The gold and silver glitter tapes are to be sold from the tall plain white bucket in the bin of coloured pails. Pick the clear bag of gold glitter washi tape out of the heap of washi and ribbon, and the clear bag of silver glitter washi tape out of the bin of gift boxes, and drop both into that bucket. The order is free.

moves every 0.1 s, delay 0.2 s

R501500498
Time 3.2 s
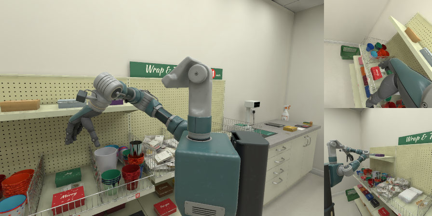C508 R432547383500600500403500526096t515488623i521606624m504606625r487607622l472604602e478515455

hold
Ri501500500r500489501l500498501
Ri502500500m501500500r500458494l502476507
Rm502500500r502436467l506446496
Rm502500500r503448447l507438468
Ri501500500r502476454l504461454
Rr501496475l502487462
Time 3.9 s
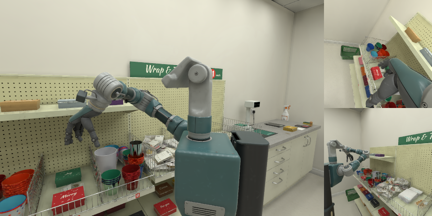C508 R432547382500600500403501526096t515488623i523605624m505606625r488564615l474579609e477515455

Rr500500493l500501483
hold
Rr500500498l501500498
R501501497498500500500
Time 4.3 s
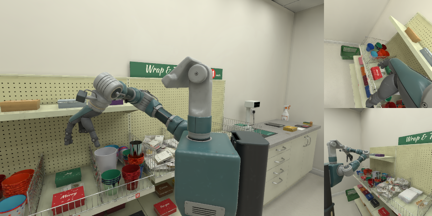C508 R432547382500600500403501526096t515488623i524605624m506606625r490540568l478539562e477515455

R502503493495501499500
R502506489491502497500e500503502
R503507484488502495500e500503503
R504508480484503494500e500504504
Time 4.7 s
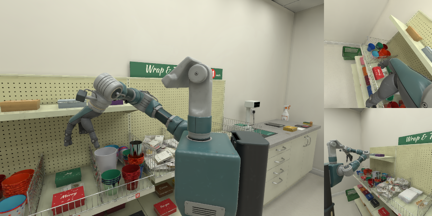C508 R432548381501600495404503526096t515488623i524605624m506606625r490540566l479539560e477516456

R506509476480505493500e499507505
R507509473476507490500e499509506
R508507469473509487500e499509506
R508504467470511485500e499511507
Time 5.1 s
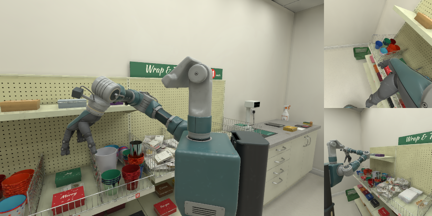C508 R434551372509595471406518529096t515488623i524605624m506606625r490540566l479539560e477517457

R509500465468514482500e499512508
R509496465465516478500e499514509
R508490466463518474500e499514509
R504484469462520470500e500515510
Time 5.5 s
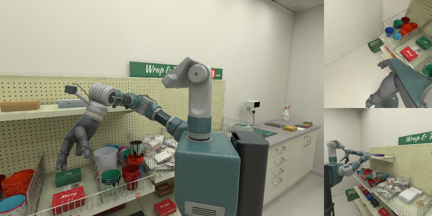C508 R437551357520571432419551530096t515488623i524605624m506606625r490540566l479539560e477521459

R500478473461523465500e500516510
R494474478460524461500e500517510
R487471485459525457500e501518511
R478471493458526454500e502518511
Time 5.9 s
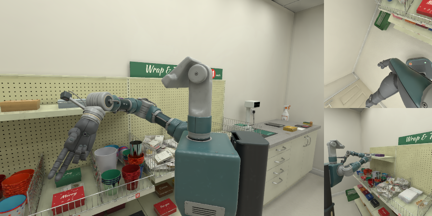C508 R438542344513516402459591509096t515488623i524605624m506606625r490540566l479539560e477527462

R470472502458527450500e502519511
R463476511458526447500e502520511
R456482521457525446500e502520510
R452492529456525446500
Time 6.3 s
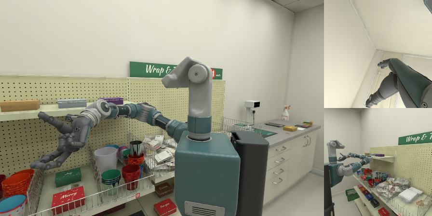C508 R426529343467465412517589458096t515488623i524605624m506606625r490540566l479539560e477533466

R449503537455525446500
R450513544454524446500
R451524550453524448500e504521509
R456533553454526451500e505518509
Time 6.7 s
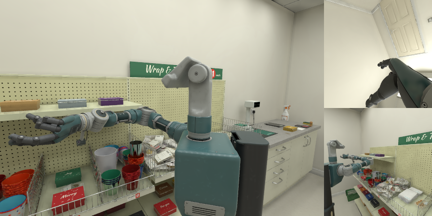C508 R404527357415471457538521410096t515488623i524605624m506606625r490540566l479539560e478539470

R463542554454527455500e505516508
R470549555455528458500e504516506
R478555555457529462500e506516508
R486558554460530465500e505515506
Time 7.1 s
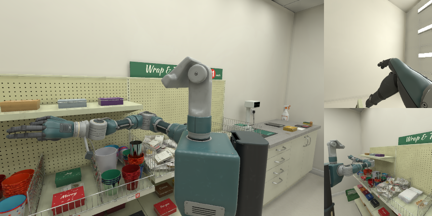C508 R386543381403522496492447416096t515488623i524605624m506606625r490540566l479539560e480546473

R495559551463530469500e505513505
R502557547466531473500e504511504
R508554544470531477500e504511505
R513551540475530479500e505509505
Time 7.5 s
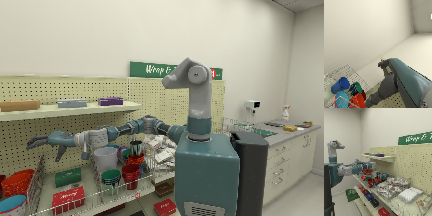C508 R382569404426567506435431469096t515488623i524605624m506606625r490540566l479539560e483553476

R517548535479529482500e505509505
R519541531482527484500e503508502
R520536526486525487500e502506501
R520529522489522489500e502504502
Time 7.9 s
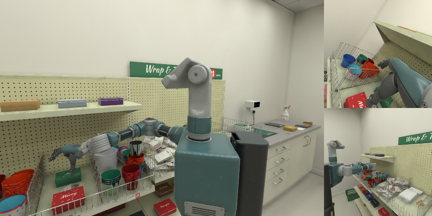C508 R388591420451587505416451523096t515488623i524605624m506606625r490540566l479539560e485557478

R518525517492518491500e503505503
R515519513494514493500e502506501
R512512510496511495500e501502500
R508509506497507497500e501502500
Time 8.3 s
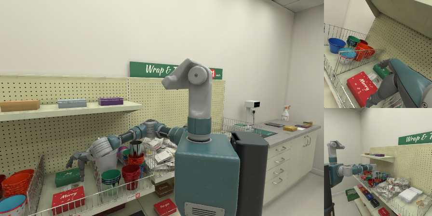C508 R396603429466594502421470553096t515488623i524605624m506606625r490540566l479539560e486559479

R504504502499503498500e501502501
R502500500
hold
hold
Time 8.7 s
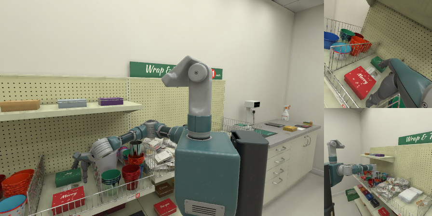C508 R399606432470595502425475561096t515488623i524605624m506606625r490540566l479539560e487560480

hold
hold
hold
R501499497
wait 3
R490507513499505497500t500503501i500497501m500497500
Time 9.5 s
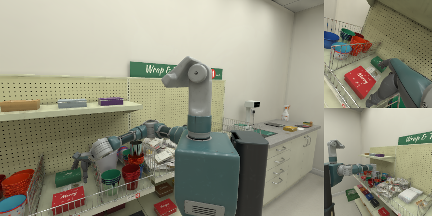C508 R399606431470595502425475561096t515488623i524605624m506606625r490540566l479539560e487560480

R479516527498509494500t500505501i500495501
R472523536498511492500t500517504i500489503m500491501r500501498l500500498e491504492
R472524536498511492500t500503501i500495500m500496500r500501500l500500499
R472522536498511492500t500504500i500496500m500492500
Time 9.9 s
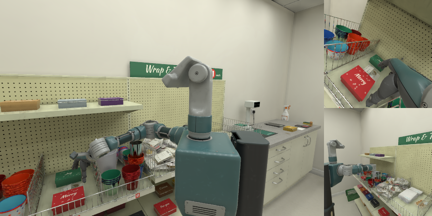C508 R395609437474597502428479566096t515490624i524603625m506604625r490540566l479539560e485561478

R473521536498511492500t500498499m500496500r500500501l500500501
R472520538498511491500t500500499i500497500m500496500
R472520537498511492500t500502499m500497499
R474526532498511493500m500497500
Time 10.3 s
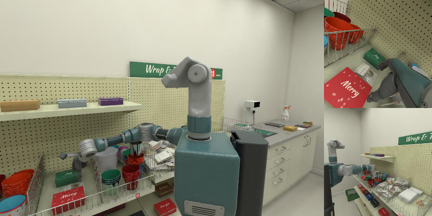C508 R384619452487599502437490577083t515497625i524596626m506596626r490540566l479539559e480564473

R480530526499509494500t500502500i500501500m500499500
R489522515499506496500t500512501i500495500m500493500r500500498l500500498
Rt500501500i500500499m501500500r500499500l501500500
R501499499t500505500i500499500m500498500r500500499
